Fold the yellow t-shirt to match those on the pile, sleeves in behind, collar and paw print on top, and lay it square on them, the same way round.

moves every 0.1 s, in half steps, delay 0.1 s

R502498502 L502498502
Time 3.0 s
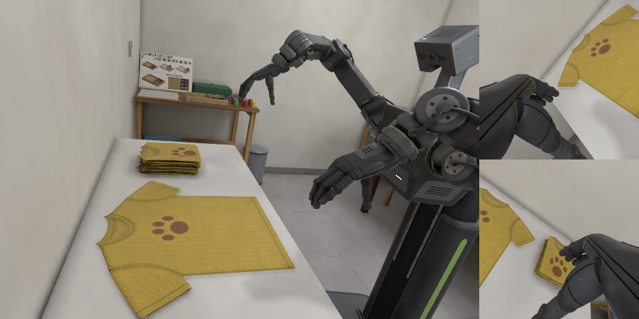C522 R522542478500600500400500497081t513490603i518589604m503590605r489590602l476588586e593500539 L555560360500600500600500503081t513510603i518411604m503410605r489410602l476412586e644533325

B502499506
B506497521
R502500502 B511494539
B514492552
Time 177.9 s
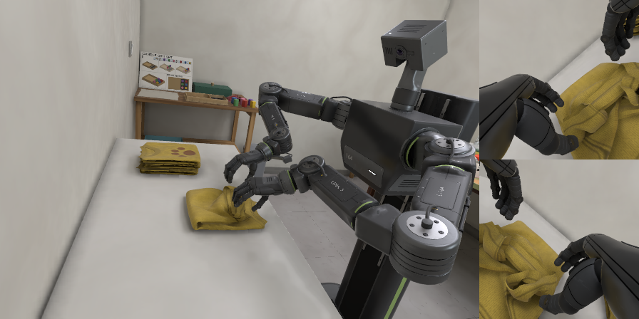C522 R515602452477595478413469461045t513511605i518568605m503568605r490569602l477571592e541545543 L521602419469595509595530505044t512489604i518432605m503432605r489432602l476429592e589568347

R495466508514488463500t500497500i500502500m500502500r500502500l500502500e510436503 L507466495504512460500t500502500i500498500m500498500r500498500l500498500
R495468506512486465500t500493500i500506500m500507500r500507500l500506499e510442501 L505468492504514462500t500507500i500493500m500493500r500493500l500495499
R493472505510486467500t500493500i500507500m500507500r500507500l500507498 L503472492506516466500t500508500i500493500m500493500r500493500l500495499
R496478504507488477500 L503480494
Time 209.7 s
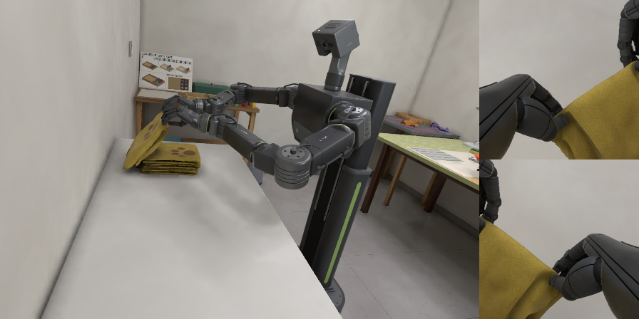C522 R444575517430556456449417476000t514538602i517550606m503548605r489541602l477542592e513562614 L452575485418557508557582502000t515460601i513448605m504451605r489455602l477454592e549574422

R539532508498500504500 L539532508500500504500
R537532508 L537532508500500504500
R537532508500500504500 L537532508502500504500
R537532508e511516511 L537532508
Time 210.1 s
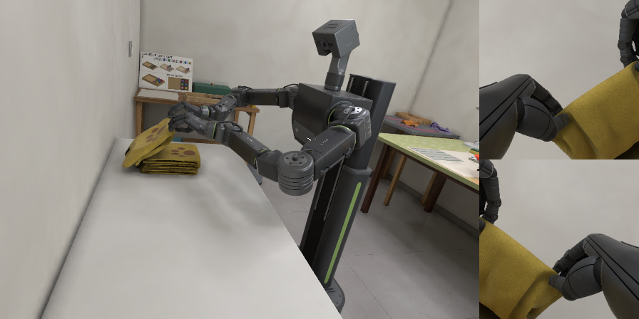C522 R450580519429554455450416477000t514538602i517550606m503548605r489541602l477542592e515566616 L458580487417555508555583502000t515460601i513448605m504451605r489455602l477454592e552577421

R537532508500500504500e511516509 L535532508500500504500
R535530510498500504500 L535532508500500504500
R535530508 L535530508500500504500
R533530510498500504500 L535528508
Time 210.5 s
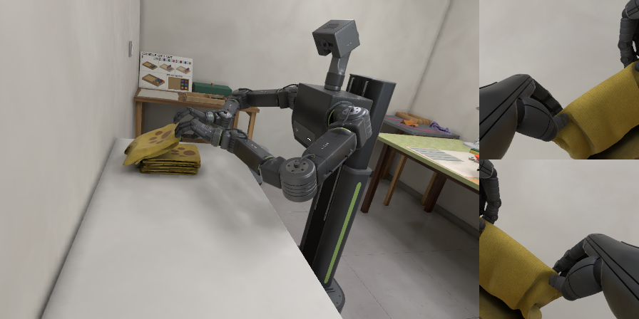C522 R455585520428553455452415477000t514538602i517550606m503548605r489541602l477542592e517568617 L463585488416553508554584502000t515460601i513448605m504451605r489455602l477454592e554581421

R533528508 L534528506500500504500
R531526507 L531526507
R531526507498500504500 L531526507500500504500
R532524505 L529526507502500504500
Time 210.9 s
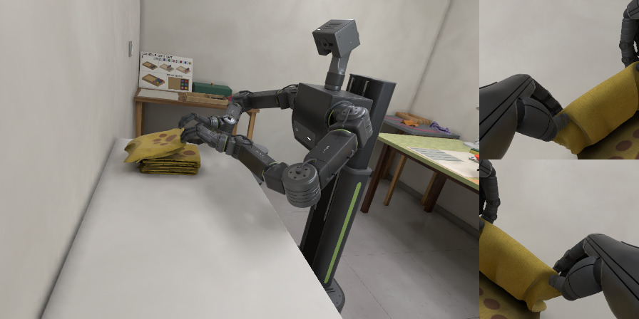C522 R460589521427551454453414478000t514538602i517550606m503548605r489541602l477542592e519571619 L468589489415552508552585502000t515460601i513448605m504451605r489455602l477454592e557585421

R529524507 L530526505e512514499
R527522507 L528522505502500504500
R520516504500498502500 L522516504
hold
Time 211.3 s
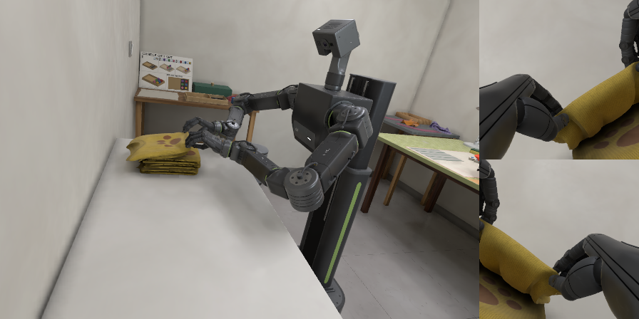C522 R464593522427550454454414479000t514538602i517550606m503548605r489541602l477542592e520574620 L472593490414550508550586502000t515460601i513448606m504451605r489455602l477454592e559587421

hold
hold
hold
hold
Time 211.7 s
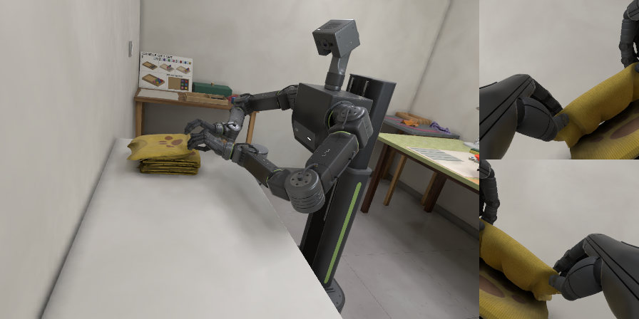C522 R465594522427550453455413479000t514538602i517550606m503548605r489541602l477542592e521574620 L473594490414550509550587502000t515460601i513448606m504451605r489455602l477454592e559587421

hold
hold
L500498498
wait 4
R506500503500502502500 L506500503
R512502505 L508502505498502500500
R515504508500504502500 L511504507
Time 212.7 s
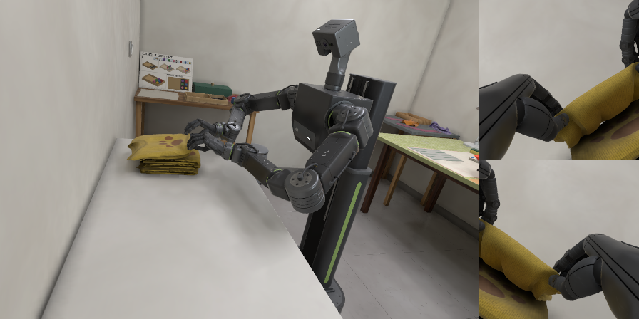C522 R465594522427549454455413479000t514538602i517550606m503548605r489541602l477542592e521575620 L473594490414550508550587502000t515460601i513448606m504451605r489455602l477454592e559587421

R517506508 L513506507498504502500
R517506508500504502500 L515506508
R519508508e502502500 L517506508500502504500
R519508508 L517508508500502504500
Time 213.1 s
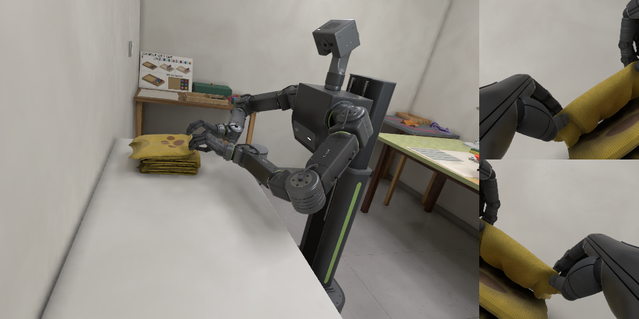C522 R467595523425549455455413480000t514538602i517550606m503548605r489541602l477542592e522575621 L474595492414549509550587500000t515460601i513448606m504451605r489455602l477454592e560588421

R521508508498502502500 L519508508
R521508508498502504500 L519508506500502504500
R521508506 L519508506
R519508506 L518508504500502504500
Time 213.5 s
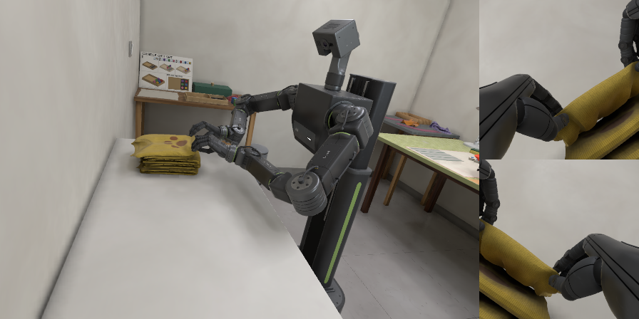C522 R470596525424548455456412481000t514538602i517550606m503548605r489541602l477542592e523576621 L477596493413548510548588500000t515460601i513448606m504451605r489455602l477454592e562590421

R519508506500502504500 L518508504
R519508506498500504500 L518508504500502504500
R518508504498500504500 L516508504502500504500
L512506503
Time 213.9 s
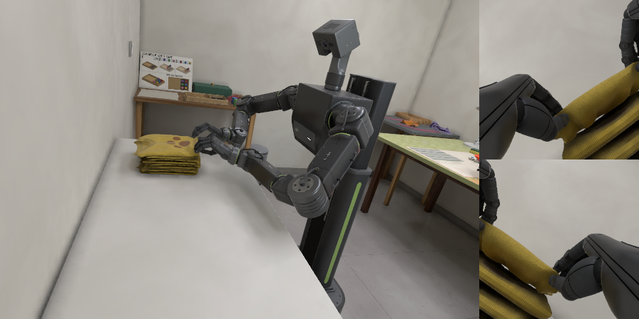C522 R473598526423546455458411482000t514538602i517550607m503548605r489541602l477542592e524577622 L479598493412546511547589499000t515460601i513448606m504451605r489455602l477454592e563591421

hold
hold
hold
hold
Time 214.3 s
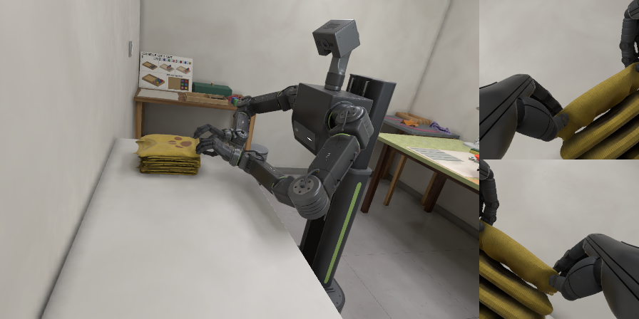C522 R474598526423545455458411482000t514538602i517550607m503548605r489541602l477542592e524578622 L480598494412545511546589500000t515460601i513448606m504451605r489455602l477454592e563592421

R506500501 L506500501
R508502501
R508504501 L508502501
R508504503 L508504501
R506504501500500502500
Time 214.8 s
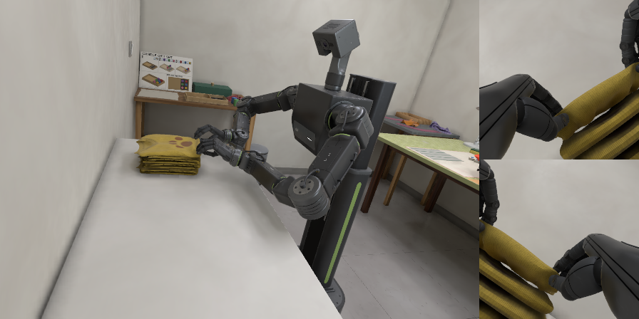C522 R474599526423545455458411482000t514538602i517550607m503548605r489541602l477542592e524578622 L481599494411545511546589500000t515460601i513448606m504451605r489455602l477454592e564592421

hold
R504500500
L504498498
hold
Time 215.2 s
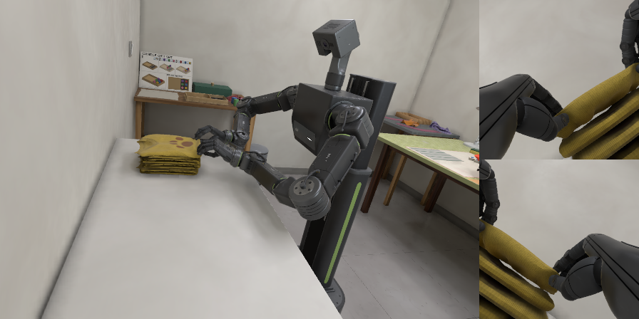C522 R475599526423545455459411482000t514538602i517550607m503548605r489541602l477542592e525579622 L481599494412545511546589500000t515460601i513448606m504451605r489455602l477454592e564592421

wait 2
Rt503524487 Lt501484491i503518493m500507497
R502496500502500500500t501517492i500483493m501493497r500502500l499502500 L504498500t500487493i503517494
R504496500t500502499i501493497m501499499r500507500l499506500 L504496500500502500500t499492497i503514496m500504498r500499500l500498500
R504496500502500498500t499493502i501498499m501500500l500508500 Lt498504502i503507498m500500499r500495500l500495500
R504496500t498486502i501505499m501506500r501509500l500511500 L504496500t497514503i502498499m500495500r500490500l501493500
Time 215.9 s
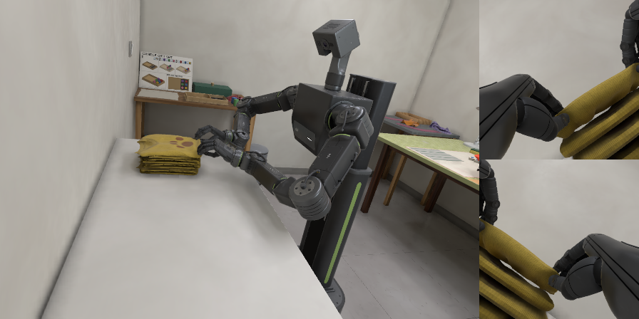C522 R475599526423545455459411482000t514537603i517550606m503549606r489545602l476546592e525578622 L482599494412545511546589499000t516461601i515448606m503451605r489455602l477453592e564592421

R504496500t498490502i500502499m500503500r500504500l500505500 L504496500t496511503i502500500m500498501r500494500l500494500
R504496500t499489501i500507500m500507500r500508500l500506500 L504496500500500498500t497515502i501492500m500493501r500492500l500491500
R504496500t500497500i500501500m500501500r500503500l500503500 L504496500t499506501i501497500m500498500r500497500l500496500
R504496500500500498500t500494500i500506500m500506500r500508500l501507500 L506496501t500508500i500493500m500493500r500493500l500492500
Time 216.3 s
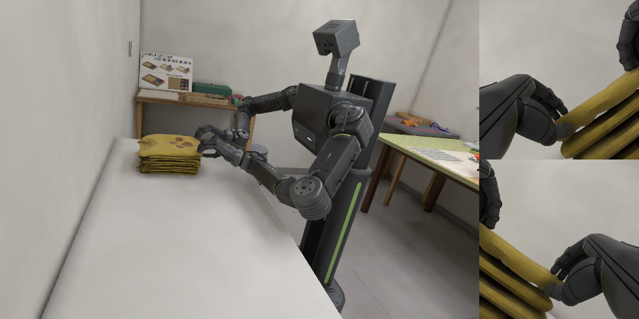C522 R475599526423546456458411481018t512524605i518554605m503554605r489553602l476554592e525578623 L482599494412546512546589499018t513476605i518446605m503446605r489445602l477444592e564592421

R504496500t500499500i500501500m500501500r500502500l500503500 Lt500500499i500499500m500499500r500499500l500499500
R506496501t500494500i500507500m500507500r500507500l500507500 Lt500505500i500494500m500494500r500494500l500494500
Rt500494500i500507500m500507500r500507500l500507500 L504498500t500506500i500494500m500494500r500494500l500494500
R504496500r500506500 Lt500506500
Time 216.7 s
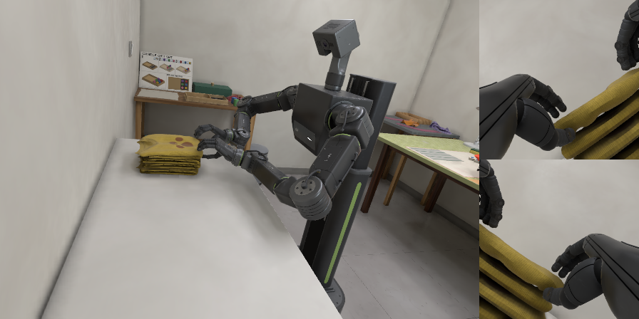C522 R476598526423547456457412481027t512519605i518559605m503559606r489559602l477561592e525578623 L482598494412546511547589499027t512480604i518441605m503441605r489440602l477439592e564592420

hold
hold
L502498500
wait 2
R518496502503500494500t500497500i500503500m500503500r500503500l500503500 L515494506501500494500t500503500i500497500m500497500r501497500l500497500e496492496
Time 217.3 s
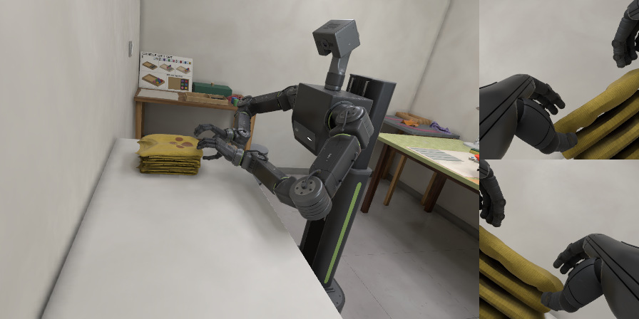C522 R476598526423547456457412481036t512515605i518564605m503564606r489564602l477565592e525578623 L482598494412546511547589499036t512485604i518436605m503436605r489436602l477434592e564592421

R532492505505498488500t500498500i500502500m500502500r500502500l500502500 L529490509499500488500t500502500m500498500e497490494
R535488508508498485500t500495500i500505500m500505500r500505500l500505500 L535486510500498482500t500505500i500495500m500495500r500495500l500496500e495486491
R531486509508498481500t500498500i500501500m500501500r500502500l500502500 L536486506500500478500t500502500i500498500m500498500r500498500l500498500
R523484508510496477500t501494500i500505500m500505500r500505500l500505500 L528484501499500474500t500505500i500495500m500495500r500495500l501497500
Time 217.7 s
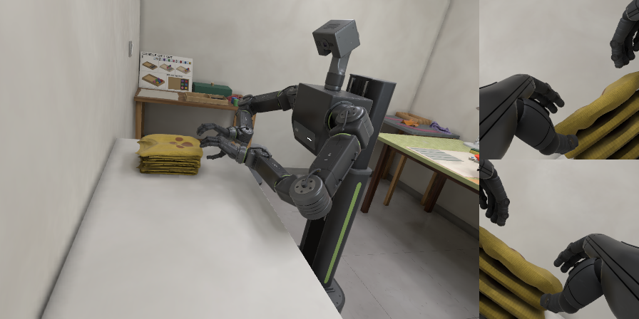C522 R480597527426552456452415479043t512512605i518567605m503567606r489567602l477569592e526576624 L486597495415551511552586500043t512488604i518433605m503433605r490432602l477431592e564591420

R515482510511494475500t501498500i500501500m500501500r500502500l500501500 L523480496499502472500t500502500i500498500m500498500r500498500l500498500
R509478509513492473500t500494500i500506500m500506500r500506500l500505499 L519476494499504468500t500506500i500495500m500495500r500495500l500497500
R507474511515488471500t500498500i500502500m500502500r500502500l500501499 L517474492500506466500t500502500i500499500m500498500r500499500
R505470513517486468500t500494500i500506500m500506500r500505500l500505499 L513472487498506464500t500506500i500495500m500495500r500495500l500495499
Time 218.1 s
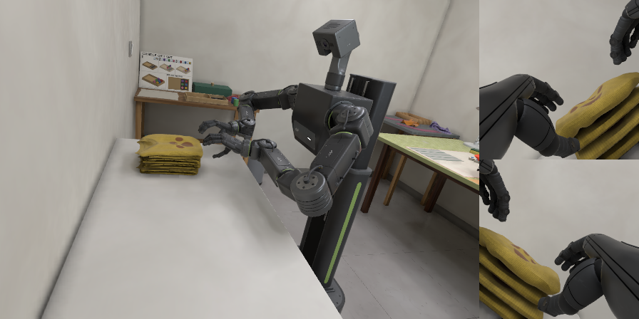C522 R482595529437565458441425471053t512507605i518572605m503572606r489573602l477574592e527570629 L490594495426566512566575499053t512493604i518428605m503428605r490428602l477427592e563586417

R503468512517484468500t500497500i500502500m500502500r500502500l501500500e505430525 L512470485498508464500t500502500i500498500m500498500r500498500l501499500
R503468512518486466500t500494500i500505500m500505500r500505500l501503499e504432521 L512470485498508464500t500506500i500494500m500495500r500494500l500495499
R501466514518488466500t500497500i500503500l500503499 L510468483498508462500t500502500i500498500m500498500r500498500l500498500
R501466514518490466500t500495500i500505500m500505500r500505500l499506498 L510466483498506462500t501506500i500495500m500494500r500495500l500495498
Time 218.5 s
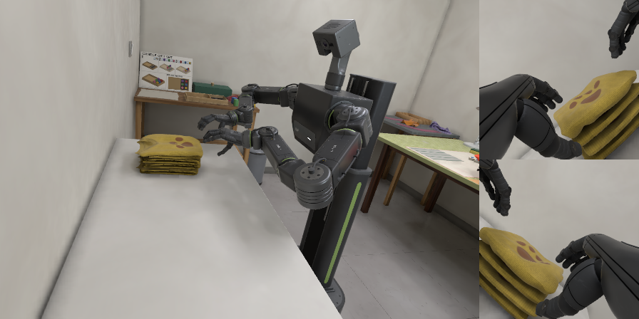C522 R482591531453579461432439460062t513502605i518577605m503577606r489577602l477577591e528560632 L492591492440579514579561495062t512498604i518423606m503424605r490423602l477422591e561577413

R501464514520490466500 L510464481498506462500t501503500i500498500m500497500r500498500l500498499
R498464516519492468500t500495500i500505500m500505500r500505500l500504498 L510464481496506461500t500505500i500495500m500495500r500495500l500495498
R498462516519494468500 L510464481496506461500i500497500r500497500l500497499e490432485
R498462516519494468500t500496500i500504500m500504500r500504500l500503498 L508462479496506461500t500505500i500495500m500495500r500495500l500496498e489432491
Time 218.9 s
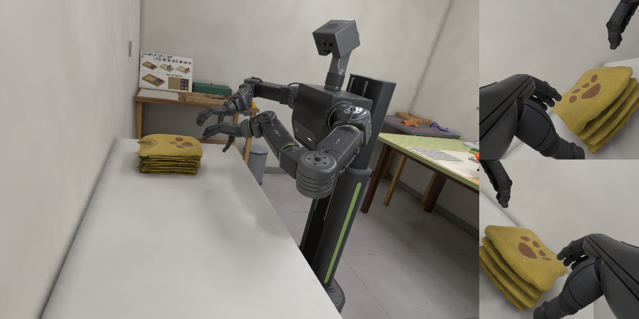C522 R482586534469590468424456451073t512497605i518582606m503582606r489582602l477582589e528552633 L493586490458590514590544492072t512503604i518419606m503419606r489419602l477418589e560568411

R499462514519494468500t500497500i500503500m500504500r500504500l500503499 L508462479496506461500t500503500m501497500r500497500e491426489
R499462514519494468500t500497500i500503500m500504500r500504500 L508462477496504463500t500504500i500496500m501496500r500496500l500497498e495422489
R501462514519496470500t500497499i500503499m500504499r500503500 L508462477498504466500m500497500r500497500e497416494
R500462516519496472500t500497499r500503500l500502499 L507462477497504468500t500503499i499497499m500496499r500496500l499495498e499416492
